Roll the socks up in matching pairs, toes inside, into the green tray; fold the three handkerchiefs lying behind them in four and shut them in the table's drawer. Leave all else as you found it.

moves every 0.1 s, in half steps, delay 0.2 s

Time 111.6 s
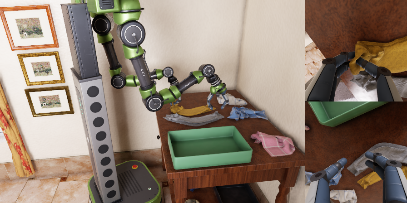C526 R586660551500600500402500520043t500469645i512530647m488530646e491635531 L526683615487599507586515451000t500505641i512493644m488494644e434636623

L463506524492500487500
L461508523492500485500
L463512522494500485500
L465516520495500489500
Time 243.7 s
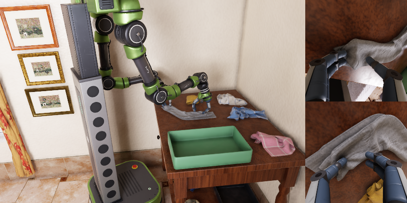C526 R569688592475596510411473535044t500469646i512530647m488530647e497632544 L516689623525592469557460428046t500532645i512469646m488469646e413637620

hold
hold
Li500495502
hold
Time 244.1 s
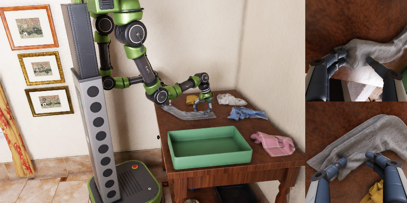C526 R571688591475596510411473535044t500469646i512530647m488530647e498631544 L516689623525592469557460428045t500532645i512469647m488469646e413637620

hold
R502498496
R505498493
R505498489
R503496488t500496500i500504500m500504500
R501488490t500492500i500508500m500508500
R501476494
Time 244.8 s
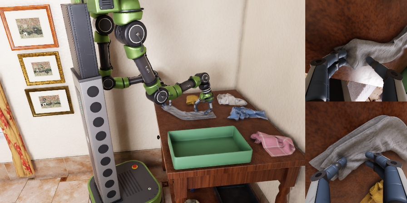C526 R572688590475596510411473535044t500469646i512530647m488530647e498631543 L516689623525592469557460428045t500532645i512469647m488469646e412637620

R498462496
R497452496t500497500i500503500m500503500
R495448495500502498500t500490500i500510500m500510500
R489450493502504496500t500485500i500515500m500515500
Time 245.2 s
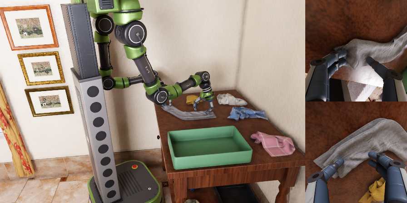C526 R572685589475596510411473535059t500462646i512537647m488537647e498631543 L516689623525592469557460428045t500532645i512469647m488469646e412637620

R475456491507506489500
R461462487514510484500i500508500m500508500
R442468483517512480500
R426472479519514478500 Li500495501
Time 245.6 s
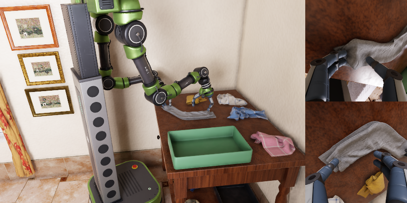C526 R570677589478597513410475537086t500448646i512551647m488551647e496632542 L516689623525592469557460428045t500532645i512469647m488469646e412637620

R412474477517514478500t500499500
R404478478517514478500
R398482477517514478500
R396486477519514478500
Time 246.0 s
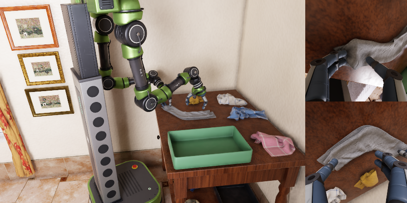C526 R559673586491597523411482541089t500446646i512552647m488552647e482636533 L516689623525592469557460428045t500532645i512469647m488469646e412637620

R400488478519514478500
R406492480519512478500
R415496486521510478500
R423500489523506479500
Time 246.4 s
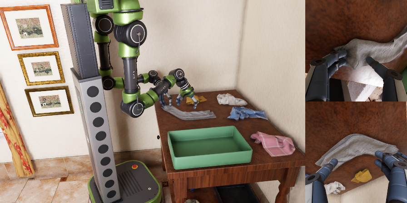C526 R544671583505595532412489547089t500446646i512552647m488552647e464637520 L516689623525592469557460428045t500532645i512469647m488469646e413637620

R427502491525504481500
R430506494526502481500
R432508498526502481500
R431512502526500481500
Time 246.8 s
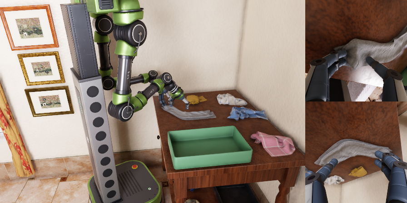C526 R532671581517589543413493549089t500446646i512552647m488552647e451633505 L516689623525592469557460428045t500532645i512469647m488469646e413637620

R433514504526500481500 Li500494500
R433516508526500481500
R436520510526500481500
R438522513526500481500 Li500495501
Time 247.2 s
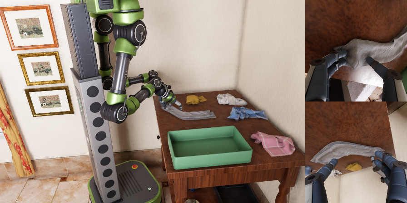C526 R522672582526580554413495549089t500446646i512552647m488552647e446627489 L516689623525592469557460428045t500532645i512469646m488469646e413637620

R442526515526500481500
R446524516525502481500
R452524516522502483500
R458522515520502484500
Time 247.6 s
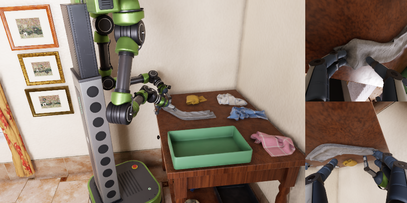C526 R513676584534569564413498549089t500446646i512552647m488553647e455622476 L516689623525592469557460428046t500532645i512469646m488469646e413637620

R466520514518500488500
R474516513513500492500 Li500496502
R483510508509500495500
hold
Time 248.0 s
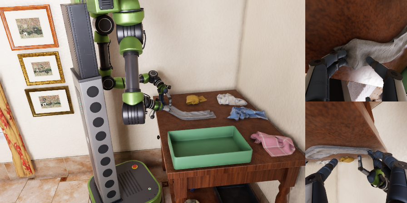C526 R507679586540559570413500549089t500446646i512552647m488553647e471622473 L516689623525592469557460428046t500532645i512469646m488469646e413637620

hold
hold
hold
hold
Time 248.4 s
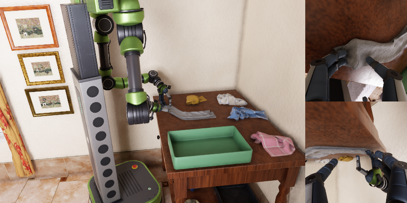C526 R505680587541556572413500549089t500446646i512552647m488553647e475622474 L516689623525592469557460428045t500532645i512469647m488469646e413637620

hold
hold
R500500502
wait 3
L500504500t500497500i500500501m500502500
L500506500502500502500t500494499i500504499m500504499
L500508502505498505500t500497500i500503500m500503500
L498508504511498509500t500496500i500505500m500504500
L498508504515500512500t500496501i500504501m500504501
L498508504516500514500i500504501m500504501
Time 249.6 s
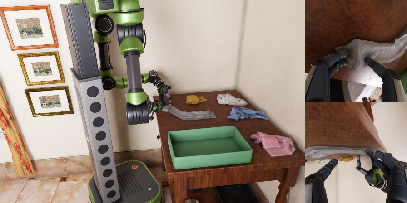C526 R505680587541556572413500549089t500446646i512552647m488553647e475622474 L516689623524592470557461428038t500528645i512473646m488472646e413637621

L498508504520500517500t500495500i500504500m500504500
L498508504522500517500t500495500i500504501m500504501
L498508502526500519500t500494500i500503501m500504501
L498508502526500519500i500502501m500503501
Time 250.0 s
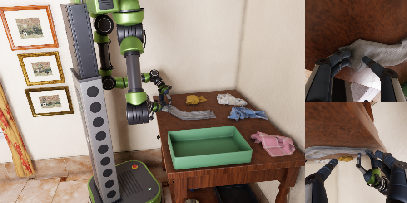C526 R505680587541556572413500549089t500446646i512552647m488553647e475622474 L515690624517596478560472425028t500524646i512480646m488478646e414637621

L500506502520500515500t500487495i500508497m500508497
L500504502511500509500t500477490i500516494m500516494
Lt500481491i500514495
L500500500t500493498i500506499m500506499
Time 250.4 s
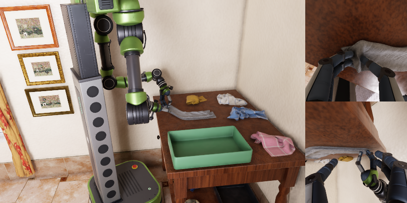C526 R505680587541556572413500549089t500446646i512552647m488553647e475622474 L515691624508599491562488422014t500516645i512486645m488485646e416637623

Lt500499500i500502500m500502500
Lt500501501i500500501m500500501
Lt500502502m500499501
Lt500499500i500502500m500501500
Lt500488494i500510496m500510496
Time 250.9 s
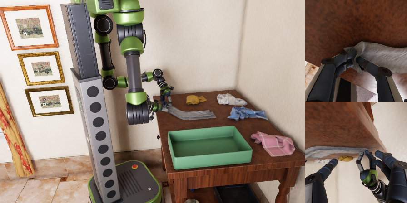C526 R505680587541556572413500549089t500446646i512552647m488553647e475622474 L515692624506600492562490422001t500509643i512491644m488490645e417637623

Lt500478487i500518491m500518491
Lt500477486i500519491m500519491
Li500519491m500518491
hold
Lm500518491
hold
L498498500502500500500
L498496500506500503500
L498490500509500507500
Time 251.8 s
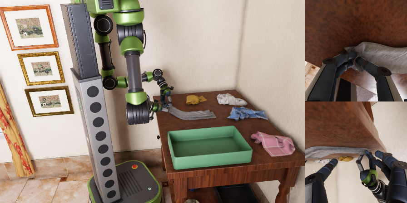C526 R505680587541556572413500549089t500446646i512552647m488553647e475622474 L515692624506600492562490422000t500506642i512493644m488493644e417637623

L498484498515500512500
L500478498520500515500
L503476494524500519500
L505474495526500519500
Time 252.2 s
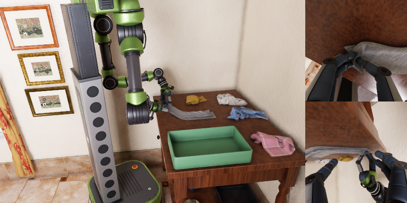C526 R505680587541556572413500549089t500446646i512552647m488553647e475622474 L515690624502600498562497422000t500506642i512494644m488493644e418637623

L505480495520500515500
hold
hold
hold
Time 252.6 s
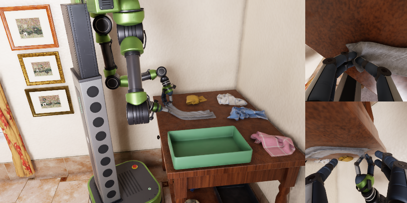C526 R506680587541556572413500549089t500446646i512552647m488553647e475622474 L516687624493599510562512422000t500506642i512493644m488493644e423637624

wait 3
L498500502
L496502502
hold
hold
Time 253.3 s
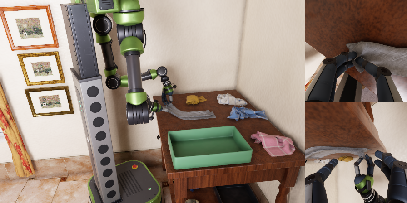C526 R506680587541556572413500549089t500446646i512552647m488553647e475622474 L516687624492599511562514422000t500506642i512493644m488493644e424637624

hold
L500500500498500500500
L500502498492500497500
L502506498487500492500
L500506498478500485500t500485492i500513494m500512494
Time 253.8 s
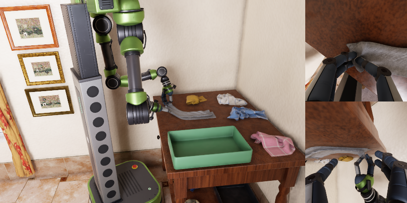C526 R506680587541556572413500549089t500446646i512552647m488553647e475622474 L515687624492599511562514422000t500506642i512493644m488493644e423637624

L498504500474500479500t500499500i500501500m500501500
L498502502480500483500t500509503i500493502m500493502
L500500500t500512504i500489503m500490503
L502500498495500495500t500515504i500486502m500487502
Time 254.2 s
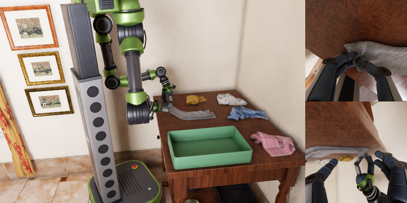C526 R506680587541556572413500549089t500446646i512552647m488553647e475622474 L516688623498600502562503422000t500506642i512493644m488493644e421637624

Lt500508502i500493501m500493501
L502502498t500508500i500492500m500492500
L500502498t500503500i500497500m500497500
L500504498t500508500i500492500m500492500
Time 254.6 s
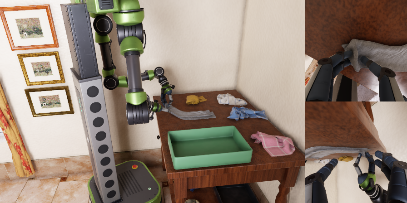C526 R505680587541556572413500549089t500446646i512552647m488553647e475622474 L516688623502600496562496422022t500520646i512481647m488481647e419637623

L500504498498500498500t500503500i500497500m500497500
L500504498t500505500i500495500m500495500
L498504498
L498504498
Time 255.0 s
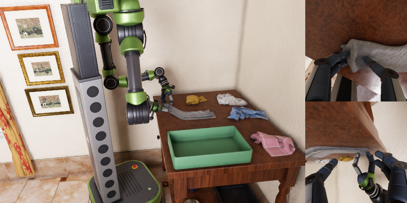C526 R505680587541556572413500549089t500446646i512552647m488553647e475622474 L517689623502600496562495422034t500527646i512475647m488475647e419637623

L498504498
L498504500
hold
hold
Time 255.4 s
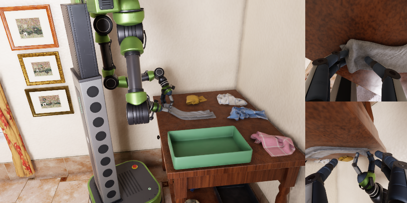C526 R505680587541556572413500549089t500446646i512552647m488553647e475622474 L517690622503600495562495422039t500529646i512473647m488472647e419637623

hold
hold
L500502500
L500504500
L500506500
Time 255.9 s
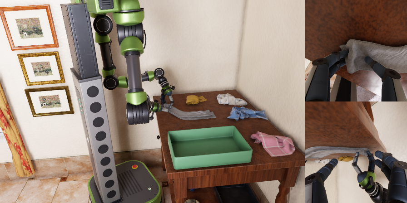C526 R505680587541556572413500549089t500446646i512552647m488553647e475622474 L517690622503600495562494422039t500529646i512473647m488472647e419637623

L498506500
L498506500
L498508500i500499500
L498506500
